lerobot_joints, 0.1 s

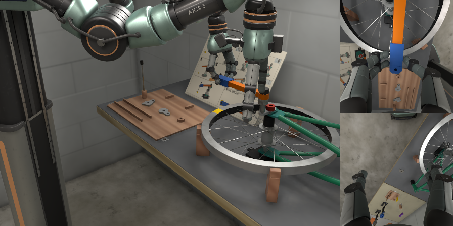R joints 47 -12 68 -9 -115 -85, 619 -136 1159, 0 0 -100, 0 100 0, 126, tips 0 -75 146, 12 74 147, -12 74 147. L joints 7 16 106 23 -102 62, 479 290 1037, 16 -10 -98, -56 -83 -1, 29, tips 0 23 146, 12 -23 146, -12 -23 147. Torso joints 930. Base. Camera 681 -831 1461, -29 85 -44, 95 32 -2
{"right_j1.pos": 47.0, "right_j2.pos": -12.5, "right_j3.pos": 67.8, "right_j4.pos": -9.4, "right_j5.pos": -115.1, "right_j6.pos": -84.8, "right_grip.pos": 100, "right_thumb_x.pos": 0.0, "right_thumb_y.pos": -74.9, "right_thumb_z.pos": 145.6, "right_index_x.pos": 11.5, "right_index_y.pos": 73.6, "right_index_z.pos": 146.7, "right_middle_x.pos": -11.5, "right_middle_y.pos": 73.6, "right_middle_z.pos": 146.7, "left_j1.pos": 6.7, "left_j2.pos": 16.5, "left_j3.pos": 105.8, "left_j4.pos": 22.6, "left_j5.pos": -101.9, "left_j6.pos": 62.2, "left_grip.pos": 23, "left_thumb_x.pos": 0.0, "left_thumb_y.pos": 23.4, "left_thumb_z.pos": 145.6, "left_index_x.pos": 11.5, "left_index_y.pos": -22.5, "left_index_z.pos": 146.3, "left_middle_x.pos": -11.5, "left_middle_y.pos": -22.5, "left_middle_z.pos": 146.5, "t1.pos": 930.4, "forward.pos": 0.0, "left.pos": 0.0, "turn_left.pos": 0.0}

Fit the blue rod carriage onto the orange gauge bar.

{"right_j1.pos": 47.0, "right_j2.pos": -12.5, "right_j3.pos": 67.8, "right_j4.pos": -9.4, "right_j5.pos": -115.1, "right_j6.pos": -84.8, "right_grip.pos": 100, "right_thumb_x.pos": 0.0, "right_thumb_y.pos": -74.9, "right_thumb_z.pos": 145.6, "right_index_x.pos": 11.5, "right_index_y.pos": 73.6, "right_index_z.pos": 146.8, "right_middle_x.pos": -11.5, "right_middle_y.pos": 73.6, "right_middle_z.pos": 146.8, "left_j1.pos": 6.7, "left_j2.pos": 16.5, "left_j3.pos": 105.8, "left_j4.pos": 22.5, "left_j5.pos": -101.9, "left_j6.pos": 62.2, "left_grip.pos": 31, "left_thumb_x.pos": 0.0, "left_thumb_y.pos": 29.3, "left_thumb_z.pos": 145.6, "left_index_x.pos": 11.5, "left_index_y.pos": -27.5, "left_index_z.pos": 146.3, "left_middle_x.pos": -11.5, "left_middle_y.pos": -27.5, "left_middle_z.pos": 146.5, "t1.pos": 930.3, "forward.pos": -0.1, "left.pos": 0.1, "turn_left.pos": 0.0}
